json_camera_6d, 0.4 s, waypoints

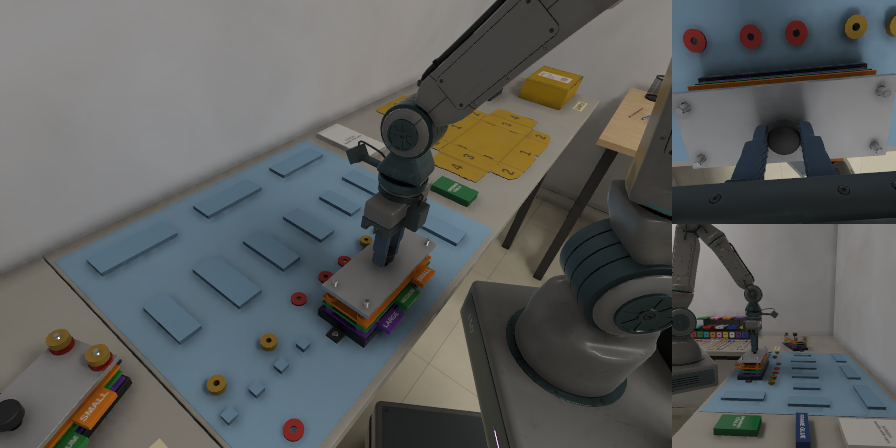R 81 46 651, -9 77 63, 62 -45 64, 29. Base. Camera 543, 9 -77 -63
{"arm": {"position": [0.081, 0.046, 0.651], "rotation": [-0.779, -0.447, 0.440, 0.621, -0.452, 0.640], "gripper": 0.029}, "base": [0.000, 0.000, 0.000]}

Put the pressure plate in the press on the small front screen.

{"arm": {"position": [0.080, 0.056, 0.659], "rotation": [-0.778, -0.447, 0.440, 0.622, -0.452, 0.640], "gripper": 0.018}, "base": [0.000, 0.000, 0.000]}
